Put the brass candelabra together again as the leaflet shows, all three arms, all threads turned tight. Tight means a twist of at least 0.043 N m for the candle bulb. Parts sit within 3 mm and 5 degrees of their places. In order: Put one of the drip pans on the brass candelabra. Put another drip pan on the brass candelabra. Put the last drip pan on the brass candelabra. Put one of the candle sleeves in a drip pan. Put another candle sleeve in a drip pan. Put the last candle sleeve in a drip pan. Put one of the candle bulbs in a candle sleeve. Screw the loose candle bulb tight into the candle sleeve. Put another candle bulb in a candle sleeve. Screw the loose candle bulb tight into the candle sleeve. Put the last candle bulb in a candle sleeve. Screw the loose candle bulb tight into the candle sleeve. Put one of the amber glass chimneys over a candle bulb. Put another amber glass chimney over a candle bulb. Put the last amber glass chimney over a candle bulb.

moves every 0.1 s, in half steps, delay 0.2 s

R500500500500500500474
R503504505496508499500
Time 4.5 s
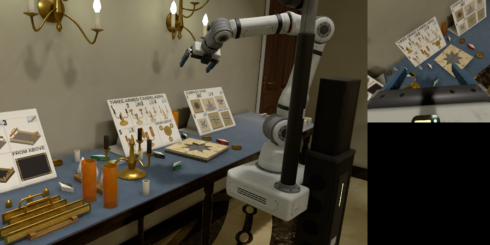C513 R512526598463564567593518533110e626483572

R504512512492518497500
R506522521487534496500
R511530531479548495500
R512540538472560497500
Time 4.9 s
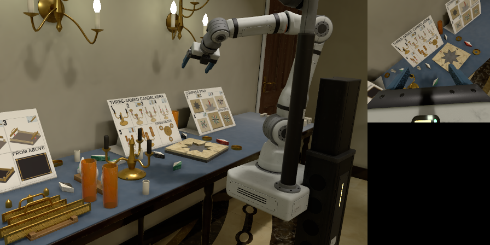C513 R513527599468566568595518527095e624482571

R517546544468570500500
R518548546468578502500
R518550546468580506500
R519550544473582512500
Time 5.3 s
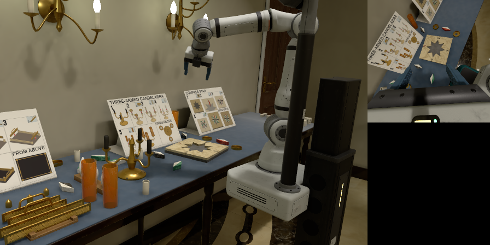C513 R516536608501581558595516475084e610480568

R519548544478582514500
R518548546482582515500
R518550546484582516500
R522548548488582517500
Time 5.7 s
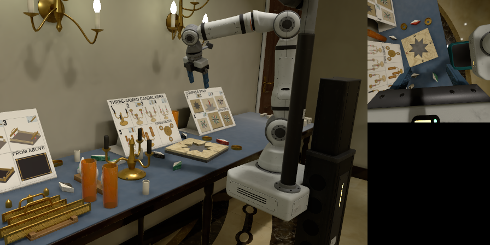C513 R520547618523591534562513423084e596479570

R524546546492582518500
R528546543494584517500
R531546540497584514500
R536548538500584513500
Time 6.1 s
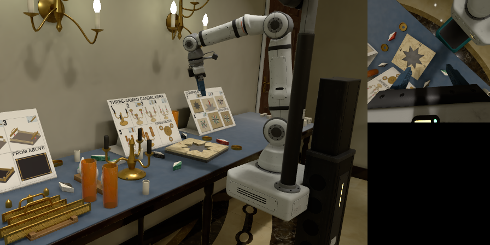C513 R525557627524596511504510401084e590480575

R540548537502584511500
R543544536504584508500
R543544536503586505500
R541546535501586504500
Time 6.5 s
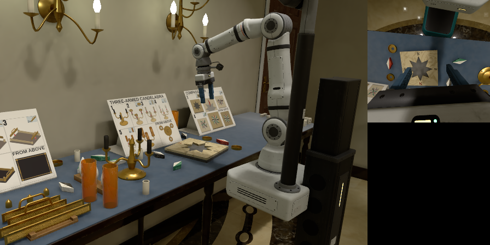C513 R533567635518598497444508417084e589481578

R540546537499584504500
R540546537497584501500
R540544539496586501500
R540546539493586502500
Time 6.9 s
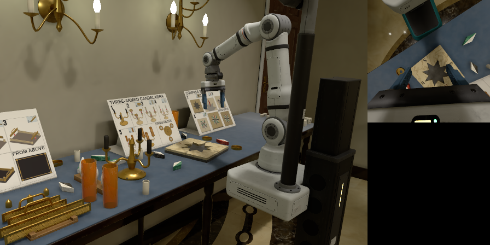C513 R541577643510599488406506466084e589481583

R540546539490584503500
R537546540490584505500
R536546542489584507500
R538548543489582509500
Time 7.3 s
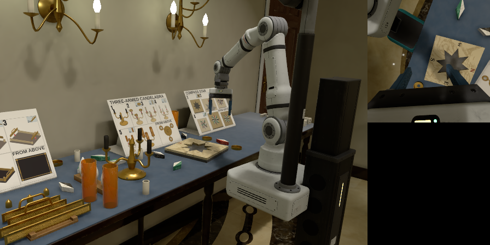C513 R550587651498598479404505528084e588483591

R538548544487582513500
R536548548489584515500
R538550551491584520500
R540552551494582523500
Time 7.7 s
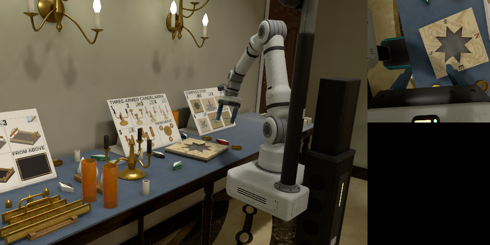C513 R557597660477595477438504578084e591485601

R543550553495580526500
R545550549499580527500
R548552544505580529500
R549550536509576530500
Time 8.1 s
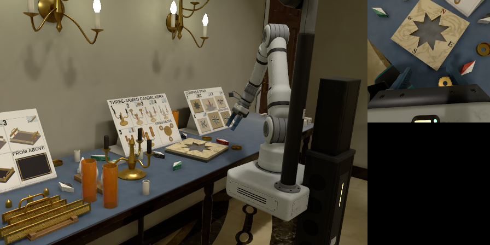C513 R566608672451587494494503600084e597488610

R549548531513570530500
R545546528516564527500
R542544525518556523500
R535538520517544518500
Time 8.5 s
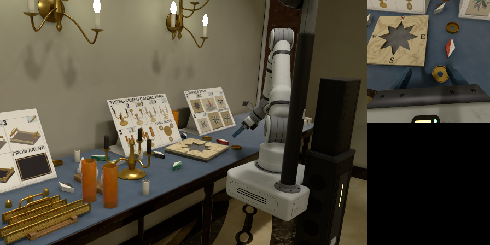C513 R576619679440574530546502589084e606492617

R526528515514532513500
R516516510510520508500
R507508504506510502500
hold
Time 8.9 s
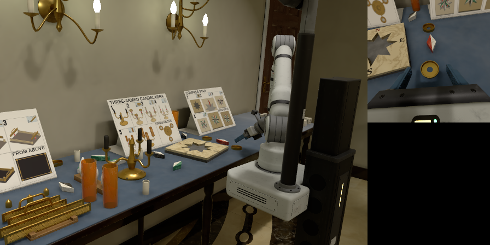C513 R583626683444562555570501571084e611499627

R498500499500500500500
hold
R500498500
R497504503
R487518506
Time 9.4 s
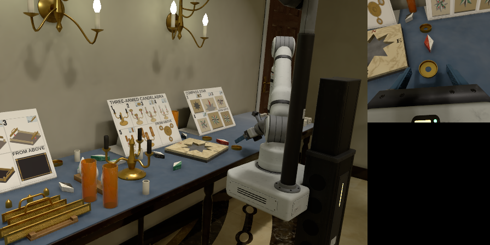C513 R583627683445561557572500569084e612500628

R479532512
R477538518
R479538518500500500488
R482534515
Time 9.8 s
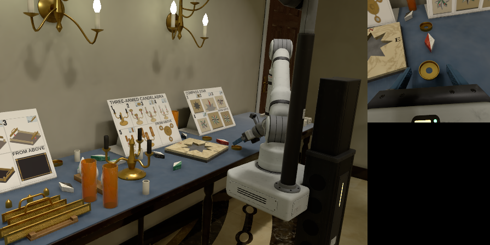C513 R580631685445561557572500569084e611503632

R488526511
hold
R499502502
R502498501500500500483
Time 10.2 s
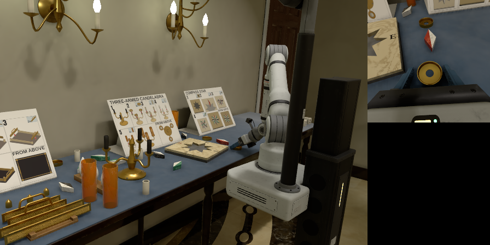C513 R577638688445562557572500570072e608509639

hold
hold
R500500500
hold
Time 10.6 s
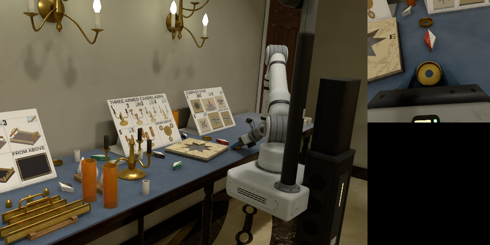C513 R577638688445562557572500570058e608509640

R500500500500500500495
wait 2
R498480499
R492460499
R476450496500496500500
R456450492500490500500
R429452486500486500500
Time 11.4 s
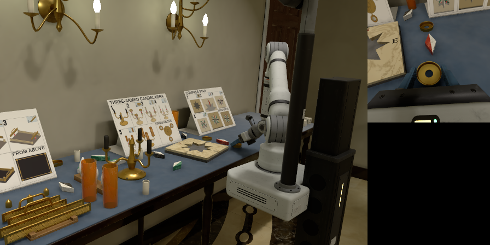C513 R576632688445562557572500570058e607506636

R404454478500482500500
R384460467500476500500
R374462459500474500500
R373464451499474502500
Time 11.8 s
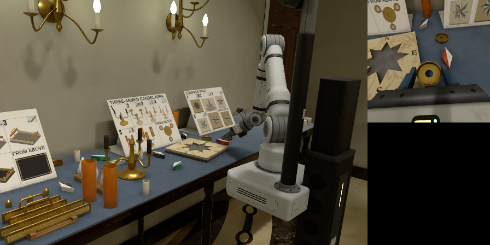C513 R559623685439562550563500577058e599498627

R374464442501474503500
R379466434501472503500
R381466426500472500500
R388466420500474500500
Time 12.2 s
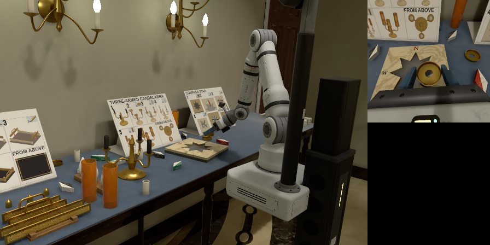C513 R533615674431562538548500588058e586494618

R392466413499474502500
R399466406499472502500
R405466400499472502500
R415466391500474500500
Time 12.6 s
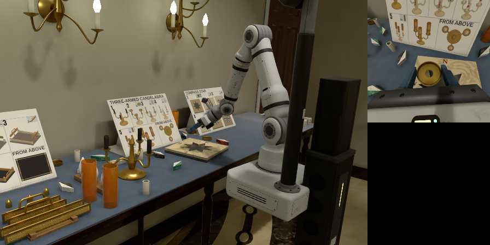C513 R509609656425562524530500595058e578490607

R421466384500474500500
R429466381499472502500
R434466378497472501500
R442466373498472499500
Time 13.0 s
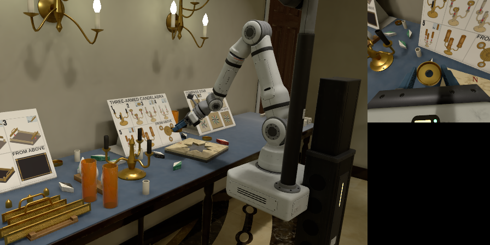C513 R491601633422562509511499599058e574487595

R449466369500472500500
R458466368499472502500
R465466366499474502500
R472466364500474500500
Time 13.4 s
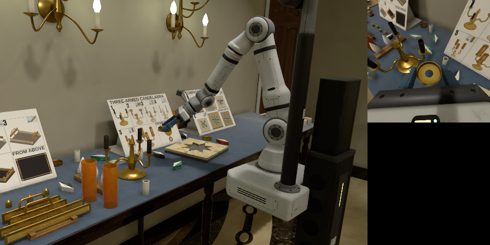C513 R479595606422562494492500600058e575484584

R479466364500472500500
R483470376497474501500
R484476391497478501500
R480486417498484499500
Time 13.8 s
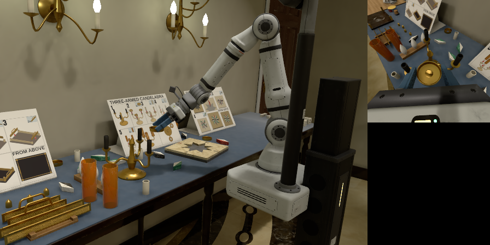C513 R474588578424562479473499596058e578482575

R480496440500490500500
R484512467
R492522487
R497516497
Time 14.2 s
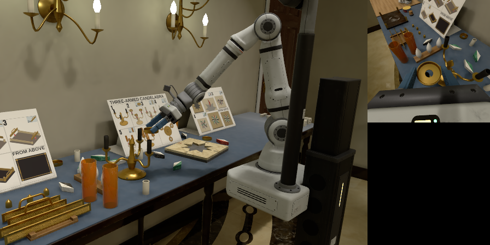C513 R470586562427562472464500593058e578482571

R500506500500498500500
hold
hold
hold
